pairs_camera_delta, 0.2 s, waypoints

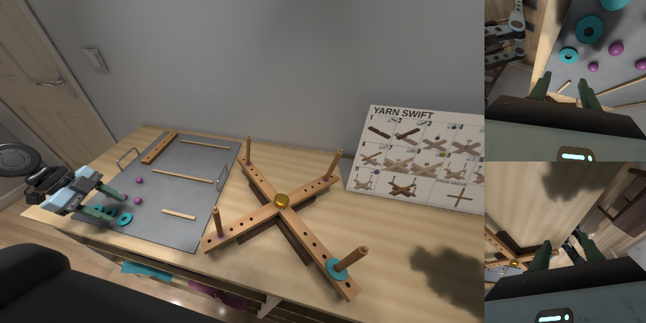R 448 127 242, -21 79 58, 48 60 -64, 56. L -362 130 457, 50 63 59, 1 -69 73, 53. Base. Head 14 43. Camera 488, 0 -73 -68

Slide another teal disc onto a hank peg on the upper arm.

R: position x=+0 y=-1 z=+1 rotation rx=+0.0 ry=-0.3 rz=-0.2 | L: position x=-3 y=+0 z=+0 rotation rx=-0.1 ry=-0.3 rz=+0.0 | base forward=+0 left=+0 turn_left=+0.0 | head pan=-0.2 tilt=-0.1
